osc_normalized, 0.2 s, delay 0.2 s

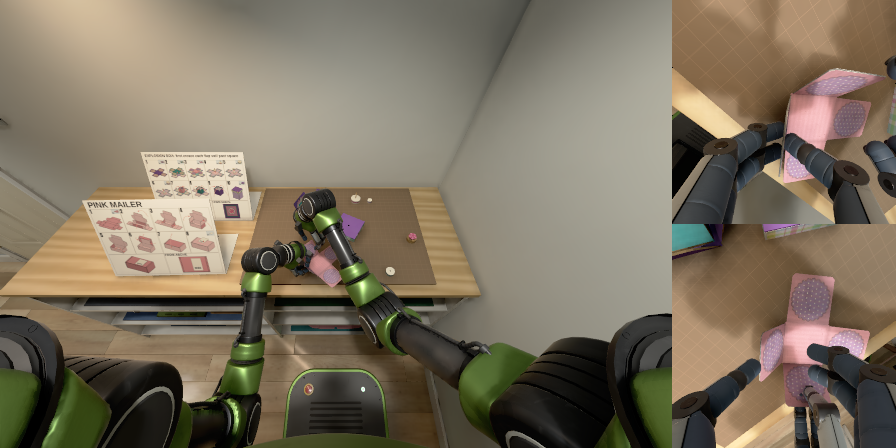R 574 93 114, -7 -6 -100, -57 -82 9, 45, tips 0 -31 146, 12 30 146, -12 31 147. L 490 112 77, 17 -20 -96, 70 -67 26, 0, tips 0 7 145, 12 -6 146, -12 -7 146. Base. Head 0 52. Camera 110 2 807, 62 0 -79, 0 -100 0

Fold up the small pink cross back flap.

[-0.244, -0.206, -0.042, 0.208, -0.181, -0.085, 0.29, 0.000, 0.000, 0.000, 0.000, 0.000, 0.000, 0.000, 0.000, 0.000, 0.000, -0.036, 0.064, -0.041, 0.037, -0.003, 1.00, 0.000, 0.000, 0.000, 0.000, 0.000, 0.000, 0.000, 0.000, 0.000, 0.000, 0.000, 0.000, 0.000, 0.000]
